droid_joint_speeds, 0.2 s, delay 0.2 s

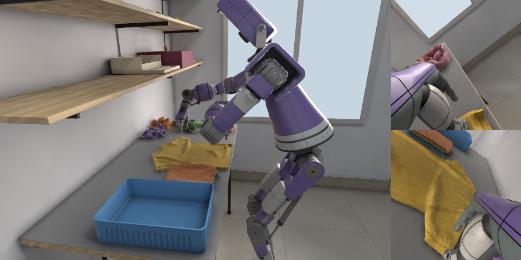R joints 74 49 -57 61 104 -70 -80, 531 -298 68, 0 0 -100, 23 97 0, 21, tips 15 22 124, 15 72 125, 6 44 75, -10 40 66. L joints 67 4 -87 105 42 -63 3, 249 -208 69, 1 0 -100, 4 100 0, 22, tips 15 -21 124, 15 -73 126, 6 -43 74, -10 -40 66. Torso joints 452. Base. Camera 130 1168 569, 21 -93 -32, -98 -21 -3

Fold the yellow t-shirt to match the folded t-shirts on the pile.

[-0.08, 0.00, -0.17, -0.01, 0.13, 0.23, -0.13, 0.77, 0.000, 0.000, 0.000, 0.000, 0.000, 0.000, 0.000, 0.000, 0.000, 0.000, 0.000, 0.000, -0.14, 0.02, -0.09, -0.15, -0.12, 0.18, -0.07, 0.77, 0.000, 0.000, 0.000, 0.000, 0.000, 0.000, 0.000, 0.000, 0.000, 0.000, 0.000, 0.000, -0.001, 0.000, 0.000, 0.00]
